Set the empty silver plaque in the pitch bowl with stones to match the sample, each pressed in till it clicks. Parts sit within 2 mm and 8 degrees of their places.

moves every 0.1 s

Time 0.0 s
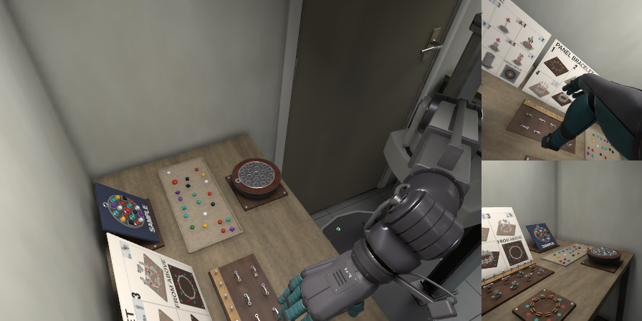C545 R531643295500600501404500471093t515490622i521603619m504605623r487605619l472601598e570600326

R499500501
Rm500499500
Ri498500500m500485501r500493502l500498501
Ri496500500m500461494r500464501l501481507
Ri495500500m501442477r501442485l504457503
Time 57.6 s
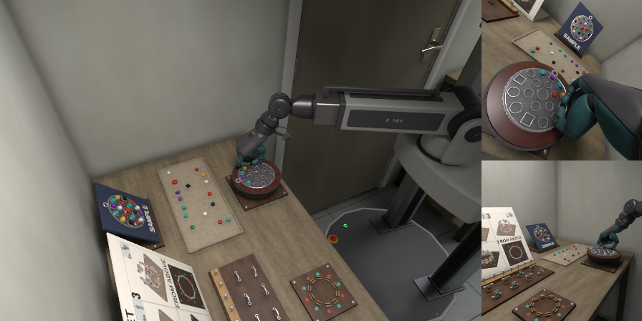C545 R507698439507600502407508463000t518537603i520558601m507533576r492529569l483530561e552646450

R499497499
R499496500
R500497500
hold
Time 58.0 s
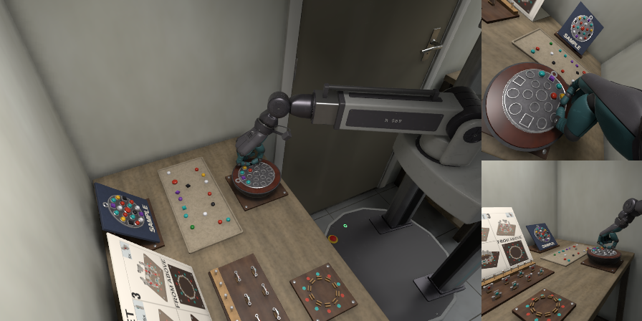C545 R507698439508600503407508463000t518536605i519557604m507533576r492529569l483530561e552645449

hold
Rt500502499i500497498
Rt500501499i500499499r500500499
R499496500t500499500i500501500r500500499l500500499
R498492500r499500500l499500500
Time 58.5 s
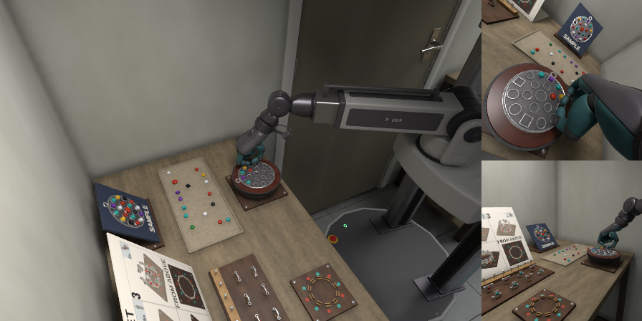C545 R507697439508600503407508463000t518537604i519557604m507533576r492529569l483530561e552644449

R490491502t500497500i500504501m500501503r500500503l500500502
R481491504t500496501i499505501m500502507r500500504
R469494506500499501500t500497500m500502507r500500505l501500505
R460499507499498502500t500499500m500502507r499501503l500500505
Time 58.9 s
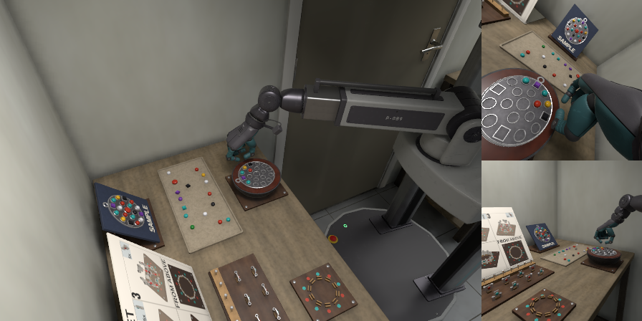C545 R497693441507600503408508462001t518533604i518562605m507535583r492529574l483530564e545641451

R454503509499498502500m500501503r499502505l499502506
R452506510499498502500m500501503r500501502
R451509510499498502500r500501502l500502504
R452512510499498502500
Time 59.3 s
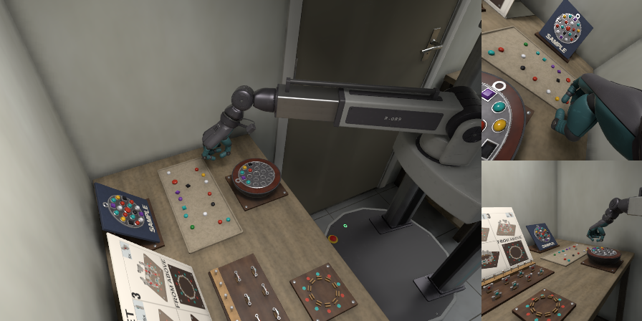C545 R477696445505600502409505459001t518533604i518563605m507536586r491531578l482532569e525644455

R455517509499498503500
R460521508500498503500
R470522506500498503500
R480522504499498502500
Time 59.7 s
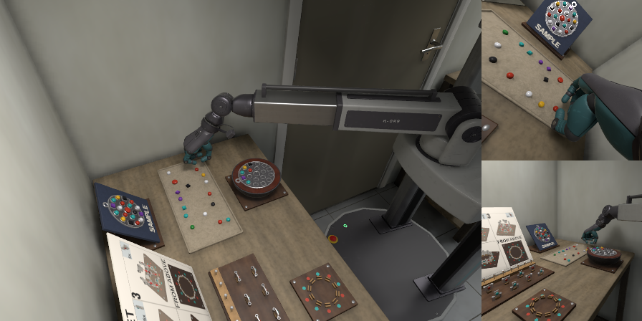C545 R462704448502600501410502456001t518533604i518563605m507536586r491531578l482532570e509651459

R489519502499498502500
R495514501
hold
hold
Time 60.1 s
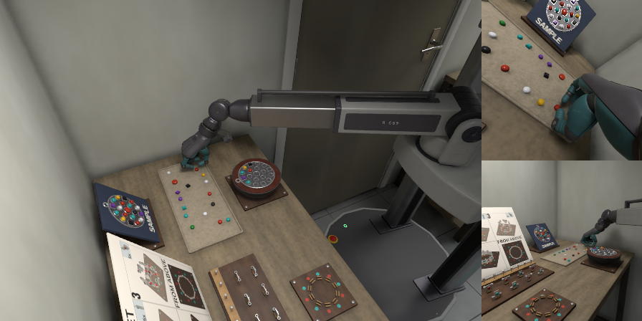C545 R459709448501600500411501455001t518533604i518563605m507536586r491531578l482532570e507657461

R500500499
hold
hold
hold
R501505499t500504500i501496499
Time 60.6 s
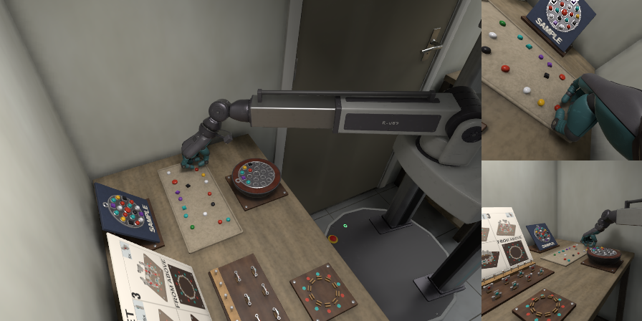C545 R460709448501600500411501455001t518533604i518563605m507536586r491531578l482532570e507657461

R501510497t500505500i501495499
R501508498i501495499
R500503499i500495499
R500501500t500498499i500499499
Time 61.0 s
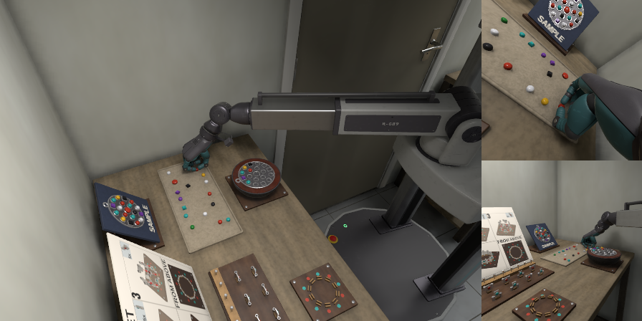C545 R460712447500600500411500455000t518537605i519558604m507536586r491531578l482532570e507659460

Rt500501498i500497498m500499497r500499497l501500498
Rm500498496r500499496l501499496
Ri500497499m500498496r500499496
Ri501496498m500498496r500499496l501499496
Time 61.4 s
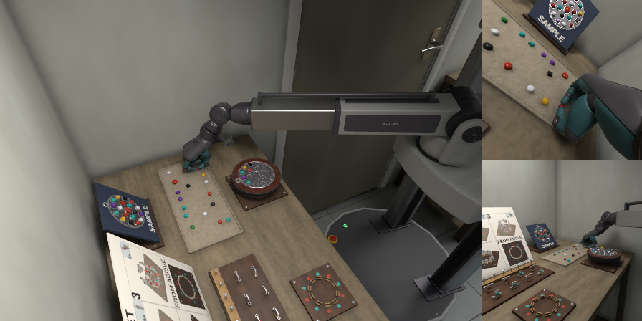C545 R460712447501600500411501455000t518536604i519558604m507534583r492530575l483531567e507659460

Rt500502498m500499496r500499496l501499496
Rm500499496r500499496
R500499500m500499497r500499496l501500498
R500494499m500500497r500500496
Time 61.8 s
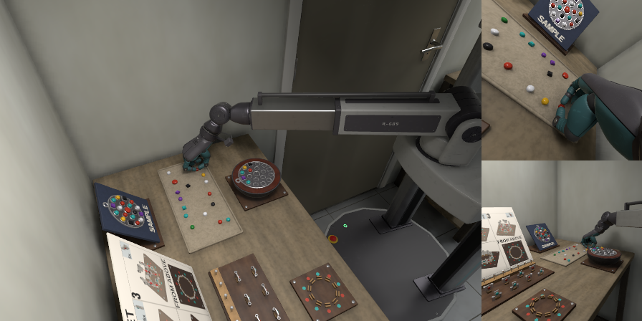C545 R460712447501600500411501455000t518536604i519558604m507533579r492529572l483530563e507659460

R502489499
R508482499
R516476498501499499500
R527473496501498499500
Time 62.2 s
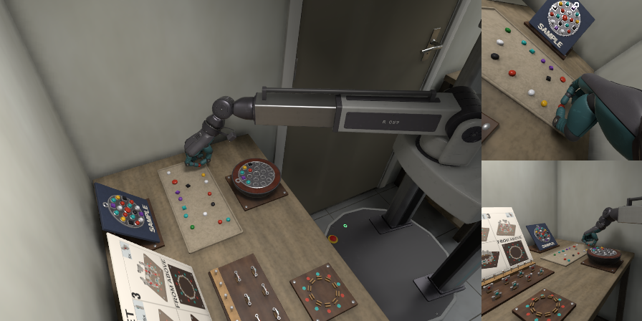C545 R464704447501600501411501454000t518537604i519558604m507533576r492529570l483531561e511652459

R537474495501498499500
R544477494500498498500
R548481493500498498500
R550485492500498498500
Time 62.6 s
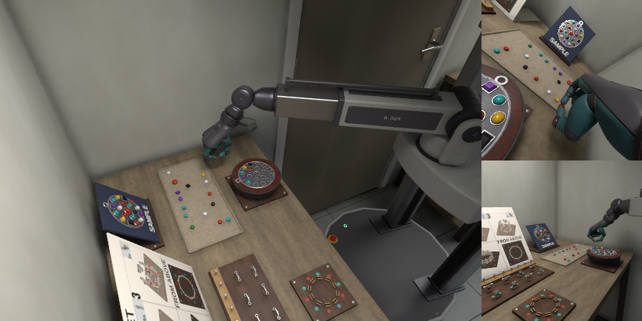C545 R479695445502600501412502452000t518537604i519558604m507533576r492529570l483531561e528644457

R551490492501498498500
R550494493501497498500
R548498493
R540504494500498498500
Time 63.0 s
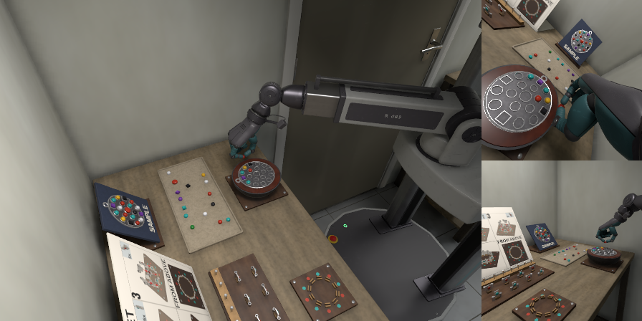C545 R503691442503600503414504449000t518537604i519558604m507533576r492529570l483531561e548641454

R531509496500498498500
R518512498
R508511499
R502506499
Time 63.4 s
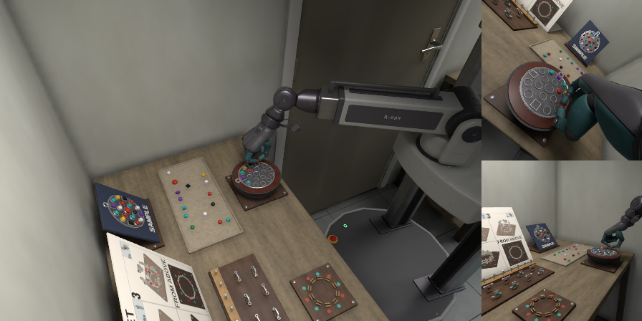C545 R513695441504600503415505448000t518537604i519558604m507533576r492529570l483531561e557644454

hold
hold
hold
R499503500
R499505500
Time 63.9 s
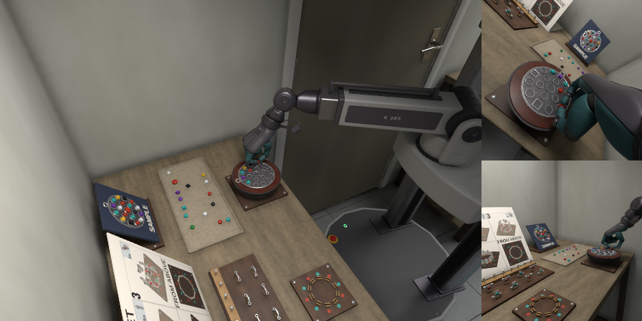C545 R513696441505600503415506448000t518537604i519558604m507533576r492529570l483531561e557644453

R500506500
R500507500
R499509500
R499513500
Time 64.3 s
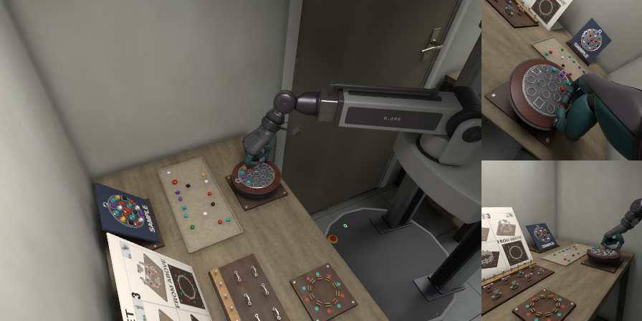C545 R513698441505600503415505448000t518537603i519558603m507533576r492529570l483531561e557646454

R499512500
R499510500
R499503500
R499497500
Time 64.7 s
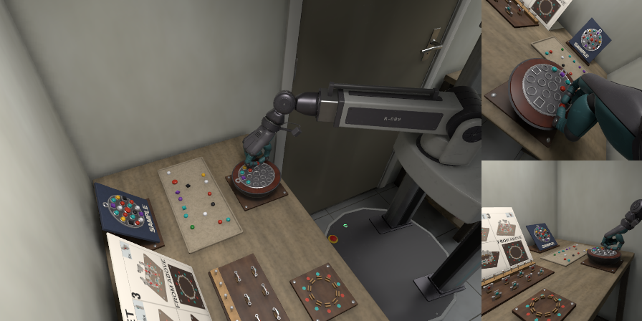C545 R513698441505600502415505448000t518537603i520558602m507533576r492529570l483531561e556646454

R499496500
hold
hold
hold
Rt500502498i500497498m500500499r500500498
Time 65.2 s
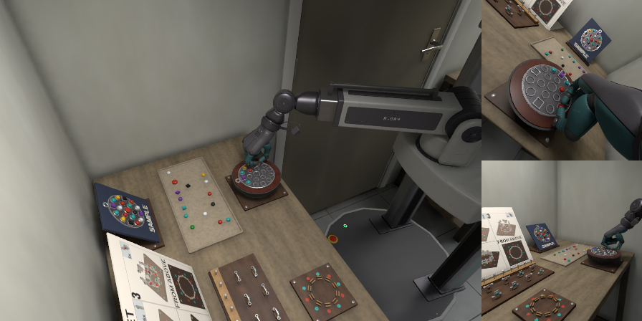C545 R513697441505600503415506448000t518537604i519558604m507533576r492529570l483531561e557645454

Rt500501499i500499499m500500499r500500499
R500496500t500499500i500501500m500500501r499500500l499500500
R498492500m500500501r499500500l499500500
R488491499t500497500i500504501m500501503r500500502l500500502
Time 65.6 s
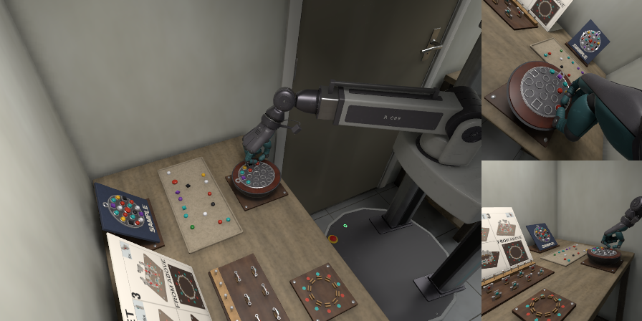C545 R513696441505600503415506448000t518536604i519558604m507533577r491529570l482531561e557644454

R476492497t500494501i499506501m500501505r500501503l501500505
R462495496t500494501i499507501m499502508r500501506
R452497496m499502507r500501503l500500505
R446500496499500501500t499499499m500501503r500501503l500501503
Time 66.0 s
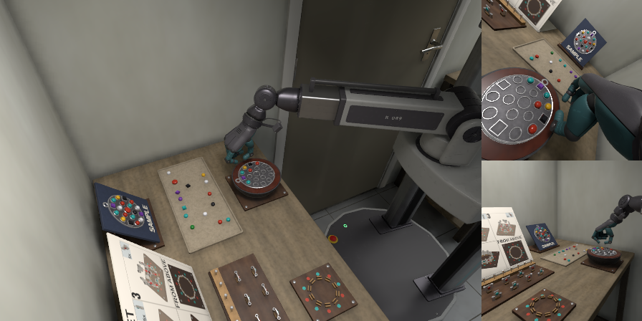C545 R495693439505600503415506448006t518530605i518565605m506535585r492531575l483530567e542642453

R444503495499500502500t500500499m500501502r500501502l500501503
R443505494m500501502r500501502
R443506494500500502500l500501502
R443509495499500502500l500501502
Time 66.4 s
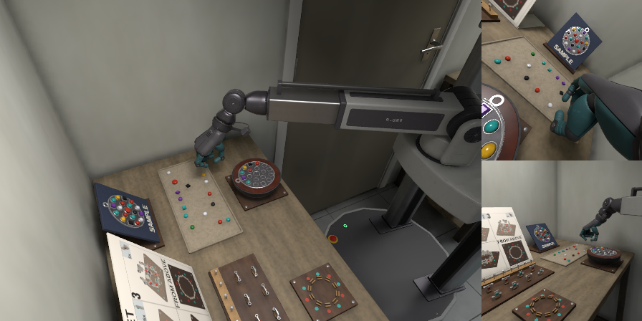C545 R471695436504600502415504447007t518530604i518566605m506536587r492532578l482532569e519643451

R444511496499500502500
R446515496
R449518495500500502500
R458521496499500503500
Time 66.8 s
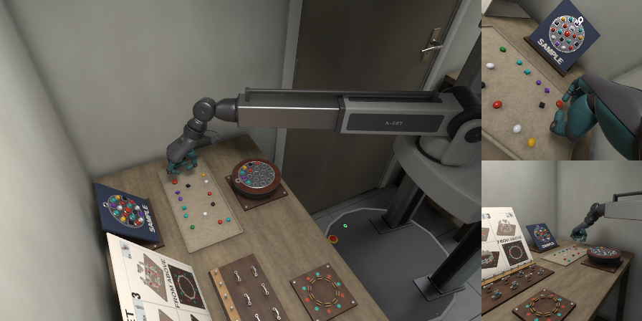C545 R449702434502600501415503447007t518530604i518566605m506536587r492532578l482532570e496649450

R469522497
R482519499
R492515500
R498509500
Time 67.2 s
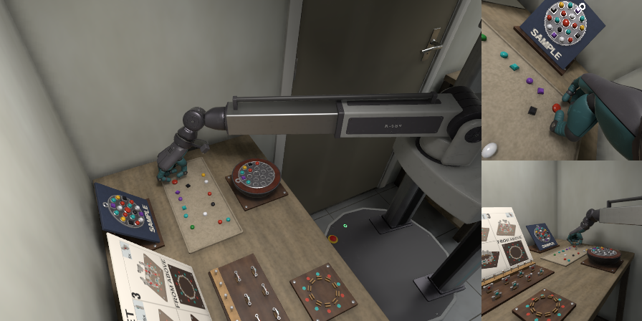C545 R442708433501600500415501447007t518530604i518566605m506536587r492532578l482532570e488656450

R500503500
hold
hold
R501505499t500502500i500498500
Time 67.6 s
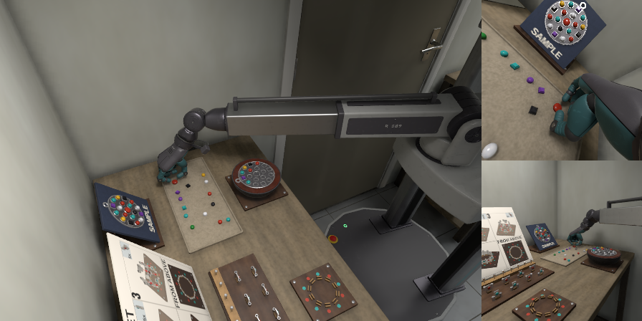C545 R442709433501600500415501447007t518530604i518566605m506536587r492532578l482532570e488657450

R502510497t500505500i500495499
R501508498
Ri501495499
R500500500t500498500i500499500
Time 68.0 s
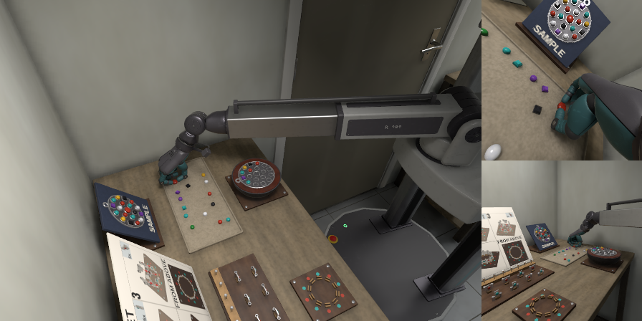C545 R443712432501600500415501447001t518533604i519562604m506536587r492532578l482532570e489659449

Rt500500498i500498499m500499498r500499498l500500499
Rt500501498i500498499m500498496r500499496l501499497
Rt500503499i501497499m500498496l501499496
Rm500498496r500499496l501499496
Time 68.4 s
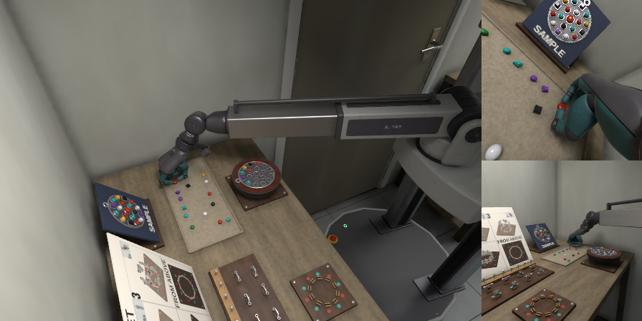C545 R443712432501600500415501447000t518533604i519561604m506534583r492531575l483531566e489659449

Rt500503499i500497499m500498496r500499496l501500497
Ri500497499m500499496r500499496l501500497
R500498500m500499496r500499496
R501494500r500499496l501500498
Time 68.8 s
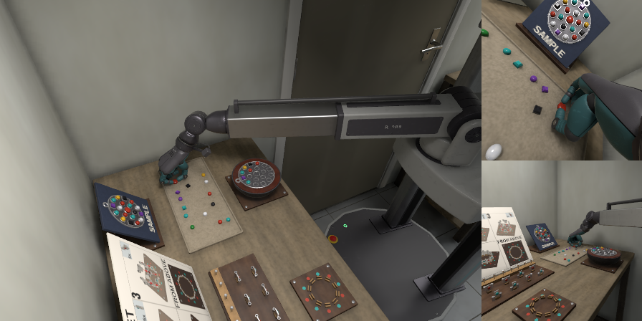C545 R443711432501600500415501447000t518534604i519561604m506533578r492530571l483531562e489659449

R503489500i501496498m500500497r500499496
R510482499
R519477499
R532475498500500499500
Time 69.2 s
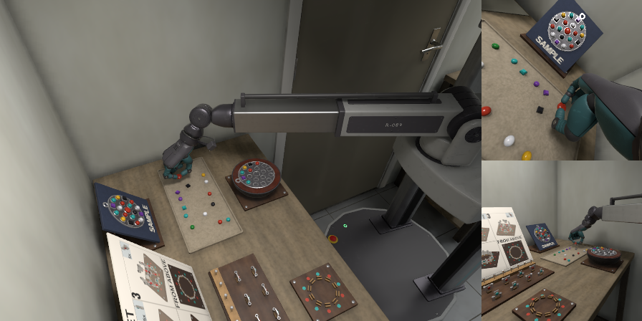C545 R449703432501600500415501447000t518534604i519561604m506533576r492529569l483531561e494653449

R542476497
R549479497501500499500
R551483497
R552486496
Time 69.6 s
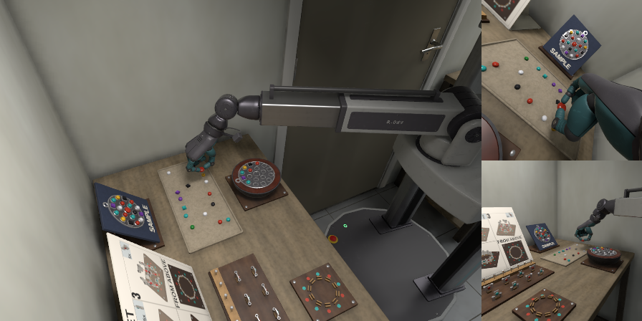C545 R470695431501600501415501447000t518534604i519561604m506533576r492529569l483531561e513645447

R553489496500500498500
R554492497
R554494497
R553498497
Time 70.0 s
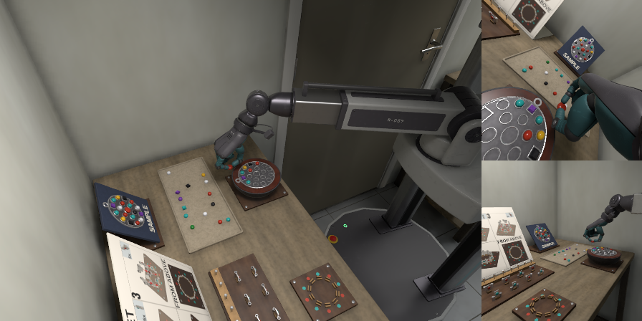C545 R493691430502600501415502448000t518534604i519561604m506533576r492529569l483531561e536641446

R551501497501500498500
R543506497
R534509497
R521511498
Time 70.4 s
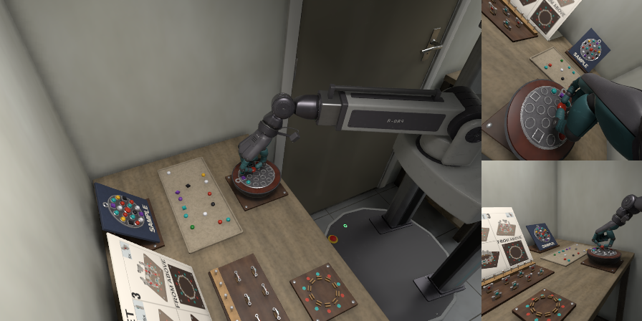C545 R509693429502600502415503448000t518534604i519561604m506533576r492529569l483531561e554643444

R510510499
R503507500
hold
R499500500500500499500
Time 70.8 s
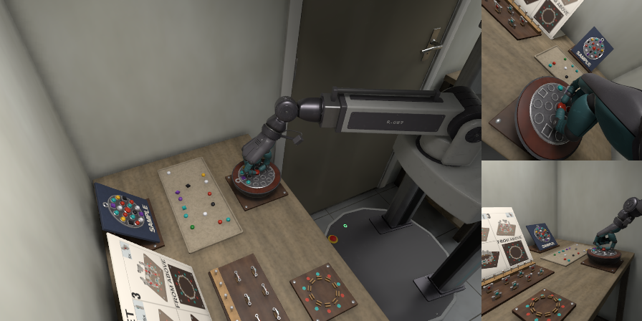C545 R512696429503600502415504448000t518534604i519561604m506533576r492529569l483531561e557645444

hold
hold
R500502500
R500504499
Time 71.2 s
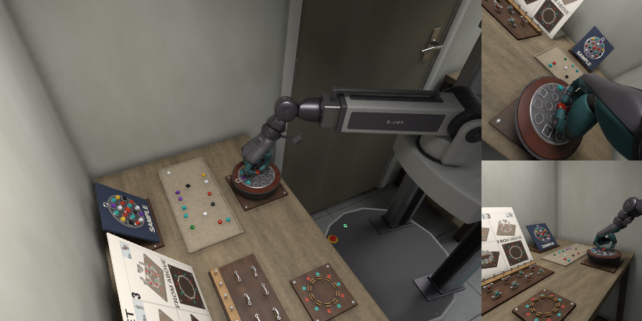C545 R512696429504600502415504448000t518534604i519561604m506533576r492529569l483531561e557645444

R499506499
R499508500
R499510500
R500513500
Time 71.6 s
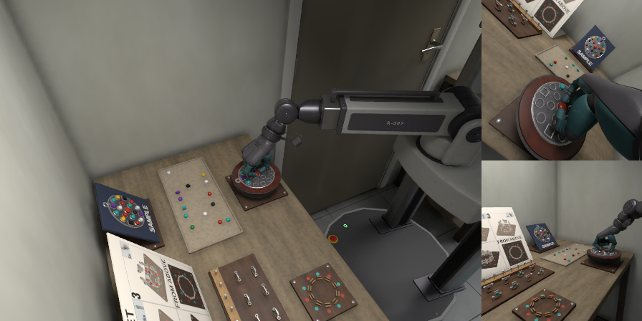C545 R512698429503600502415504448000t518534604i519561603m506533576r492529569l483531561e557646444

R499513500
R499511500
R499504500
R499497500
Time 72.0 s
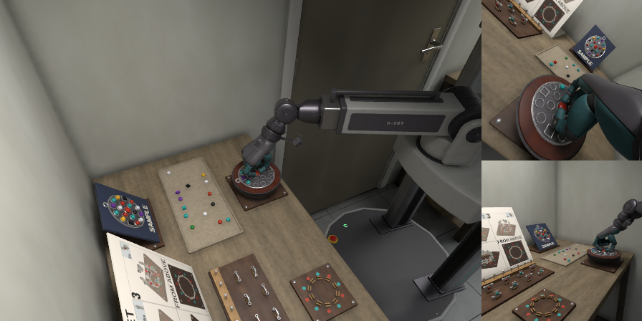C545 R512698429504600502415504448000t518534604i519561603m506533576r492529569l483531561e556646444

R499497500
R500497500
R500498500
Rt500504498i500496498
Rt500503498
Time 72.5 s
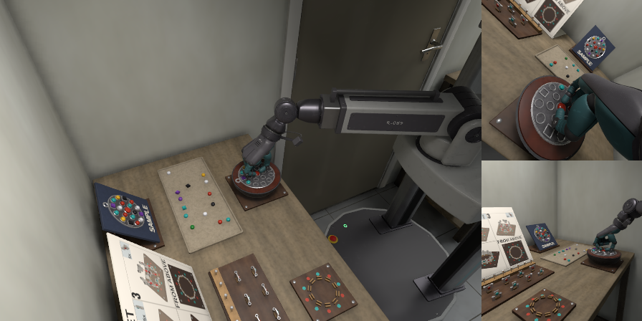C545 R512697429504600502415504448000t518534605i518561604m506533576r492529569l483531561e557646444

R499500500t500501499i500499499r500500499
Rt500499500i501500500r500500499l500500499
R499496500i500501500r499500500l499500500
R498492499t500498500r499500500l500500501
R491491495t500499500i499502500m500501503r500501503l500500502
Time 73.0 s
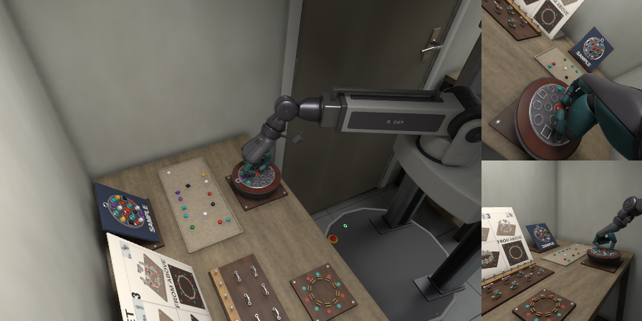C545 R511695428504600502415504448000t518532604i519562604m506533576r491529569l482530561e556644444

R481492490r500501506l500501504
R470495484t500501500m500501503r500502506l500501505
R461498480500499501500m500501503r500501505l500502507
R456501478m500501503r500501503l500501506
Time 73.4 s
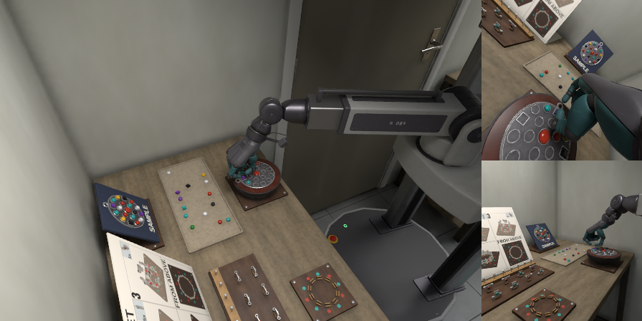C545 R498693421503600502415504447001t518533604i518563605m507534580r492531576l482532567e545642439

R454502476499500501500m500501503
R453504475m500501503r500500501
R453507475m500501503
R454510475499500502500m500501503
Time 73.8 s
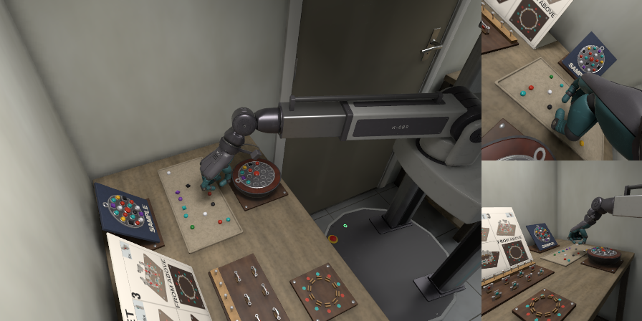C545 R478695410503600502415504447001t518533604i518563605m507535583r492531578l482532570e526644430

R455512476m500501503
R457515477
R459518479m500501502
R468521484499500502500
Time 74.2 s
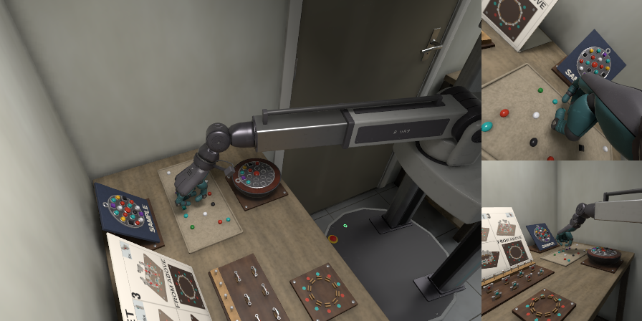C545 R461702400502600501415503447002t518533604i518563605m507536586r492531578l482532570e508649422

R478522488
R488518494
R494514498
R498508500
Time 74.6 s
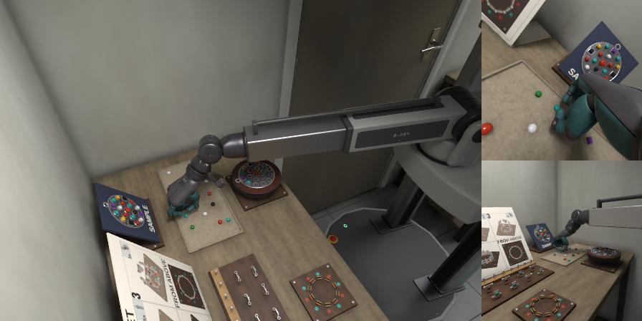C545 R456709398501600500415501447002t518533604i518563605m507536587r492531578l482532570e502656419

hold
hold
R501505499t500501500i500498500
R502510498t500505499i501495499
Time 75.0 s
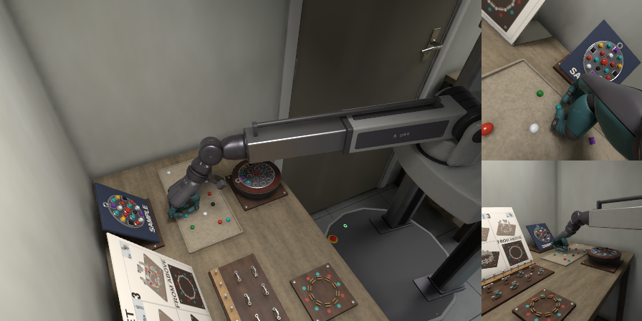C545 R456711397501600500415501447001t518534604i518562605m507536587r492531578l482532570e502657419

R501508498
Ri501495499
Rt499500500i499500500
Rt500499499i500498499m500499499r500500498
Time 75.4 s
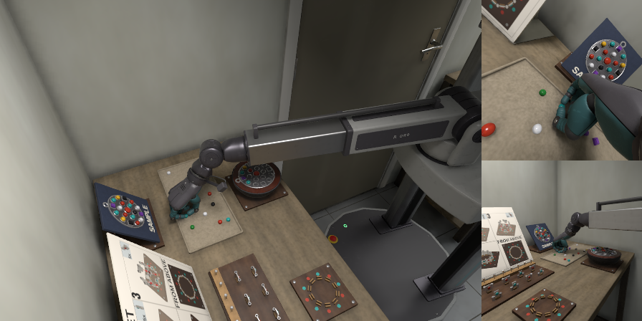C545 R457712397501600500415501447000t517537604i519559604m507537587r492531578l482532570e502659418

Rt500500498i500497498m500498496r500499496l501499497
Rt501502498i501496498l501499496
Rm500498496r500499496
Rm500498496r500499496l501500497
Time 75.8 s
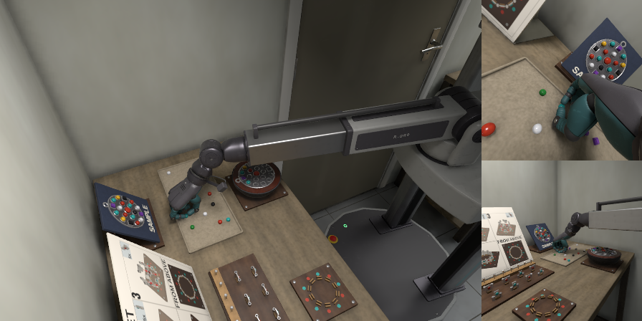C545 R457712397501600500415501447000t518536604i519558603m507535583r492530575l483531566e502659419

Rt500502499i500498499m500499496r500499496l501500497
R500498500r500499496
R501494501m500500498r500500497
R502489502
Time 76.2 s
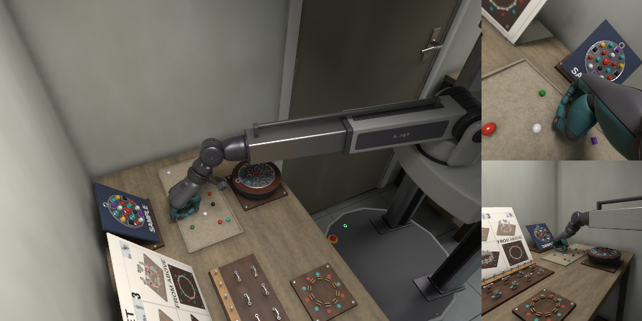C545 R457711397501600500415501447000t518537604i519558603m507534579r492529571l483531563e503658419

R508482506
R515477511
R526475518500500499500
R534476523501500498500
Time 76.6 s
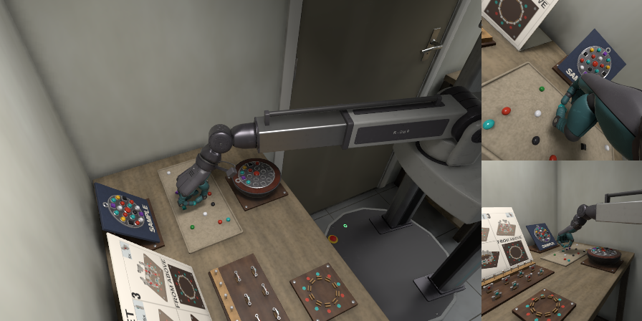C545 R465701403501600501415501447000t518537604i519558603m507533578r492529571l483531563e509650423

R539479526
R541483528
R543486529
R544489529501500498500
